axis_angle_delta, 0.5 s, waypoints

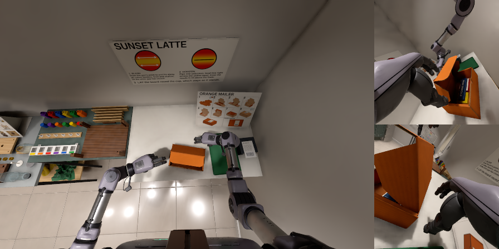R 417 -108 96, 7 26 -96, 24 93 27, 82, tips 15 -2 124, 25 95 125, 5 95 126, -11 40 66, -27 37 59. L 278 155 222, 23 -50 -84, -28 79 -55, 70, tips 15 -4 125, 24 -89 125, 5 -89 126, -11 -40 66, -27 -38 60. Base. Camera 216 -1 976, 36 -1 -93, -2 -100 0

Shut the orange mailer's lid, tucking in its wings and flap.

right position: -0.2 2.5 -3.0; rotation: -0.52 -0.85 0.06 0.1; gripper: 8.2; thumb: 0.0 0.1 0.1; index: 0.0 -0.1 0.0; middle: 0.0 0.0 0.0; ring: 0.0 0.0 0.0; little: 0.0 0.0 0.0
left position: 2.3 -4.9 1.9; rotation: 0.04 0.99 -0.14 22.3; gripper: 7.0; thumb: 0.0 0.0 0.0; index: 0.0 0.0 0.0; middle: 0.0 0.0 0.0; ring: 0.0 0.0 0.0; little: 0.0 0.0 -0.1
